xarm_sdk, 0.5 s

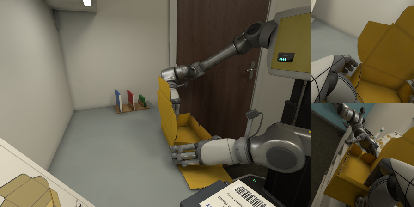R 603 -151 39, 7 19 -98, 33 92 20, 0, tips 17 41 133, 18 60 133, 7 49 68, -11 46 60. L 627 52 44, -10 -90 -42, -99 6 11, 104, tips 7 31 120, 24 -134 119, 6 -133 122, -11 -134 117. Base. Camera 892 441 343, -30 -90 -32, -95 32 -2
right.set_servo_cartesian([603.4, -151.3, 39.1, 168.5, 0.2, 160.6])
right.set_gripper_position(0)
right.move_thumb(17.0, 40.8, 133.1)
right.move_index(17.6, 60.5, 133.0)
right.move_middle(6.8, 48.5, 68.0)
right.move_ring(-10.9, 46.5, 59.9)
left.set_servo_cartesian([627.1, 51.7, 44.1, 165.5, -64.3, -80.1])
left.set_gripper_position(850)
left.move_thumb(6.5, 31.1, 120.4)
left.move_index(24.3, -134.4, 118.9)
left.move_middle(6.4, -133.3, 121.6)
left.move_ring(-11.4, -134.2, 117.3)
base.move(0.0, 0.0, 0.0)

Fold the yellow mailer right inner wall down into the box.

right.set_servo_cartesian([602.2, -148.2, 23.2, 176.4, 0.1, 160.0])
right.move_thumb(17.2, 63.4, 123.7)
right.move_index(21.8, 41.0, 123.7)
right.move_ring(-10.9, 45.9, 60.6)
left.set_servo_cartesian([627.2, 51.3, 44.3, 165.4, -64.3, -80.0])
left.move_thumb(6.5, 31.7, 119.1)
left.move_index(24.9, -133.4, 121.0)
left.move_middle(6.3, -133.3, 122.0)
left.move_ring(-11.4, -133.8, 117.0)
base.move(-0.1, 0.0, 0.0)
